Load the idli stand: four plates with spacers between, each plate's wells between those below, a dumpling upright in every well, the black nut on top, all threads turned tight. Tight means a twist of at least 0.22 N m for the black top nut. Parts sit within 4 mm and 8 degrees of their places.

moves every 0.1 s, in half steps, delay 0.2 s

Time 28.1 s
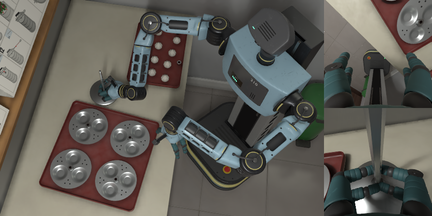C564 R437899472423551539545500589000t519494611i519504612m481507608r481497605e497824509 L517862391500600500440500580111t519566631i519434631m481434631r481566631e584820356

B476532500
Ri500487487r500505497 B469541500
Rt500512490i500486486m500490493r500506497 B466546500
Rt500512490i500486485m500489491r500507496 B467545500
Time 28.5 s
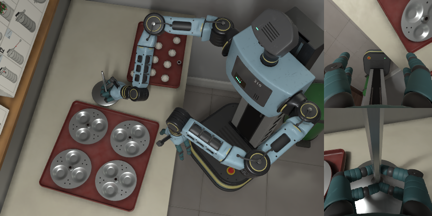C564 R442899470424552539545500589000t519494612i519505612m481507608r481496605e505824507 L523862390501600500440501580111t519566631i519434631m481434631r481566631e592820354

Ri500485485 B472538500
Rt500513489m500488490r500508495 B480526500
Rt500513488i500484484m500488489r500508494 B490513500
Rm500487489r500509494
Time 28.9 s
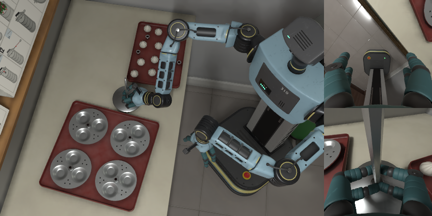C564 R467898463423551539545500589000t519494612i519504612m481506608r481496605e526824500 L547861382500600500440500580111t519566631i519434631m481434631r481566631e613820348

Rt500514488i500484483m500487488
Rt500514488i500483483m500486488r500509494
Ri500483482m500486487r500510493
Rt500514487
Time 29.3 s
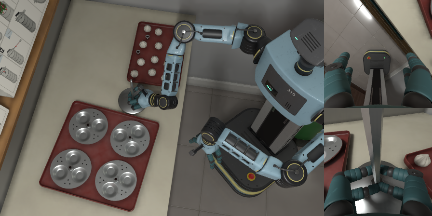C564 R471899462423551539545500589000t519494611i519504611m481506608r481497604e530824499 L550862381500600500440500580111t519566631i519434631m481434631r481566631e617820347

hold
R503498501501500502500
hold
hold
R503498501
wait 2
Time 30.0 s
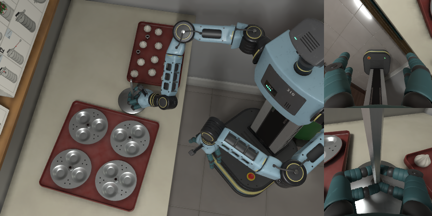C564 R471899462423551539545500589000t519494611i519504611m481506608r481497604e530824499 L550862382500600500440500580111t519566631i519434631m481434631r481566631e617820347

R498498501t500512489i500484484m500487489r500508495
R495498503t500502494i500496492m500497495r500499500
Rt500487499i500513498m500512501r500484505
R495498503t500483500i500520500m500520503r500478507
R498498501t500484501i500520502r500476508
R500496500t500496499i500505500m500503500r500486507
R518484491t500493501i500508501m500506501r500490503
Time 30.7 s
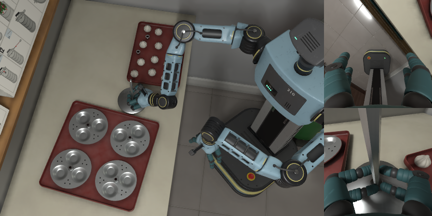C564 R471899462423550539545500589013t519484610i519513609m481515609r481491604e530824499 L550862382500600500440500580111t519566631i519434631m481434631r481566631e617820347

R538466482t500483512i500519515m500518515r500482515
R554446474t500484515r500484515
R561432470
R560408471t500495505
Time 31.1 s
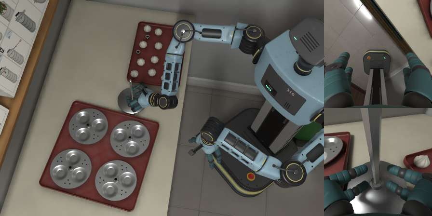C564 R472897461423550539545500590040t519471614i519527614m481527614r481471615e530824499 L550862382500600500440500580111t519566631i519434631m481434631r481566631e617820347

R554388474
R549372477
R543368479
R536384483e505458509
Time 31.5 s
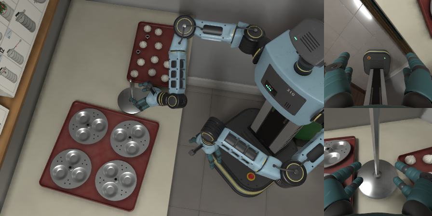C564 R480887457422550538544500590065t519460625i519541625m481541625r481459625e530819502 L550862382500600500440500580111t519566631i519434631m481434631r481566631e617820347

R528408488
R516442492
R510470497
hold
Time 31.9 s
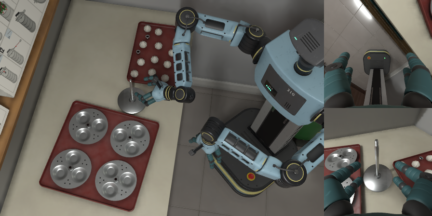C564 R487866454422550538544500590066t519459626i519541625m481541625r481459626e531813505 L550862382500600500440500580111t519566631i519434631m481434631r481566631e617820347

hold
hold
hold
Rt500496502i500504502m500504502r500496502
Rt500488505i500512505m500512505r500488505
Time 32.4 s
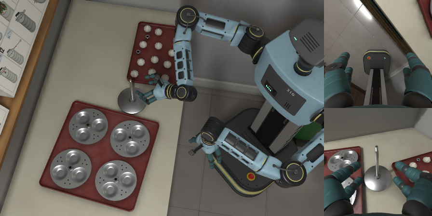C564 R488863453423550539545500589066t519459626i519541625m481541625r481459626e532811505 L550862382500600500440500580111t519566631i519434631m481434631r481566631e617820347

Rt500481505i500515506m500515506r500485506
Rt500484504i500520504m500519504r500480504
Rt500487501m500515501r500485501
Ri500509500
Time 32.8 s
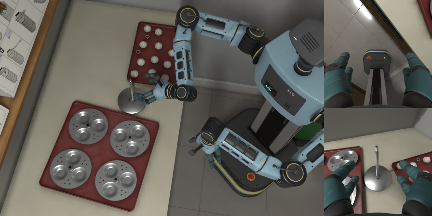C564 R488863453423550539545500589095t519443631i519554631m481554631r481447631e532811505 L550862382500600500440500580111t519566631i519434631m481434631r481566631e617820347

hold
hold
R519512516490500480500t500506500i500494500m500493500r500506500 L511514487490522515500t500494500i500506500m500506500r500494500
R539528537480500459500t500512500i500488500m500487500r500512500 L519532474484544531500t500488500i500512500m500512500r500488500
R566550563465500430500t500511500i500489500m500488500r500512500 L530554456477570551500t500488500i500512500m500512500r500488500
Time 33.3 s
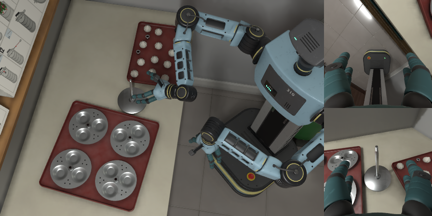C564 R488863453423550539545500589112t519434631i519566631m481566631r481434631e532811505 L550862382500600500440500580111t519566631i519434631m481434631r481566631e617820347

R585566582454500409500t500511500i500489500m500488500r500511500 L538566447477586566500t500489500i500511500m500511500r500489500
R597576591447502397500t500511500i500489500m500488500r500511500 L541576440483598576500t500489500i500511500m500511500r500489500
R597578591446502395500t500511500i500489500m500488500r500511500 L543578439490602581500t500489500i500511500m500511500r500489500
R582566574450502411500t500510500i500490500m500488500r500511500 L544576441502600581500t500489500i500511500m500511500r500489500
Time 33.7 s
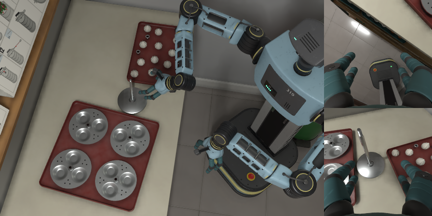C564 R494868459437571532545499590093t519445632i519555632m481554631r481446631e537814519 L552867377482598493460499592092t519554631i519445631m481445631r481555631e628824337

R563552558459502429500t500511500i500490500m500488500r500511500 L542574442511596575500t500489500i500511500m500511500r500489500
R542532538474502453500t500511500i500489500m500488500r500511500 L537564445517584567500t500489500i500511500m500511500r500489500
R524518520486500473500t500511500i500489500m500489500r500511500 L528556446521570558500t500488500i500511500m500511500r500489500
Rt500505500i500489500m500495500r500506500 L514536454517546543500t500488500i500512500m500512500r500488500e555522506
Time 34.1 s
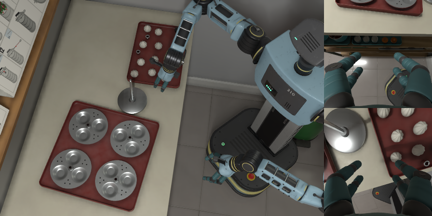C564 R509881473484598509545499590068t519459632i519543632m481541631r481458631e552820538 L557879368443582511516498599066t519540631i519458631m481458631r481543631e659833326

Rt500505500i500495500m500495500r500505500 L505518466512524528500t500494500i500512500m500512500r500488500e526514505
Rt500502499i500498499m500498499r500503499 L501506483t500495500i500506500m500506500r500494500
Rt500508498i500492498m500490498r500510498 Lt500498499i500502499m500502499r500498499
Rt500501500i500498500m500499500r500503500 Lt500492498i500509497m500509497r500491497
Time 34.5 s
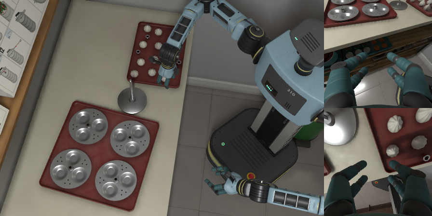C564 R513884476500600500545500589044t519470632i519530632m481530631r481469632e554821540 L561887361432559543552499585036t519525631i519472632m481472632r481528632e672837326

Ri500499500 Lt500498499i500503499m500503499r500497499
Lt500495499i500509498m500509498r500491498
Rt500499500 Lt500503501i500498501m500498501r500502501
Rr500499500
